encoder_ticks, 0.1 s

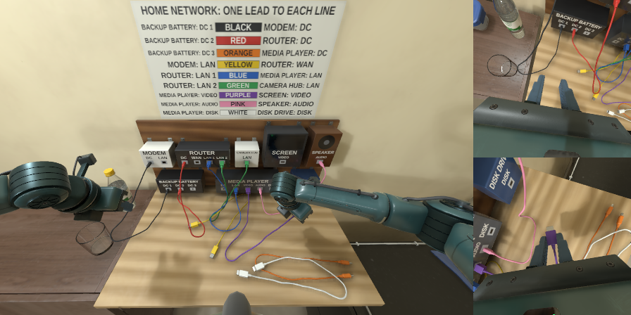R joints 67 35 -85 104 44 -104 122, 479 -205 112, 28 -42 -86, -83 -56 0, 19. L joints 110 82 -115 133 64 -67 57, 416 318 219, 49 0 -87, 2 -100 0, 30. Torso joints 492. Base. Head 0 34. Camera 118 0 588, 83 0 -56, 0 -100 0
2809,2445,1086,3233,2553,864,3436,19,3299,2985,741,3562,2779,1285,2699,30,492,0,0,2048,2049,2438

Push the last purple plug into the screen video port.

2850,2463,1069,3244,2557,918,3339,0,3298,2985,741,3563,2778,1285,2700,30,492,0,0,2048,2049,2437
